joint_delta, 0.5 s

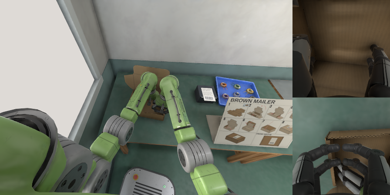R joints -27 3 59 44 50 -129 -18, 505 35 851, 1 7 -100, -4 100 7, 3, tips 19 -9 130, 18 10 131, -18 10 131, -18 -8 130. L joints -8 3 59 35 41 -110 -43, 575 99 806, 9 -12 -99, -4 99 -12, 126, tips 18 74 147, 18 -74 146, -18 -74 147, -18 74 147. Torso joints 685. Base. Camera 96 20 1523, 58 16 -80, 26 -96 0

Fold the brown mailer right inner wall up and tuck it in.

R507500479503496522479508t500492507i500500499m500500500r500488506 L516493488503525524475500t502497500i500489495m500495498r500500500 T498 B500500500
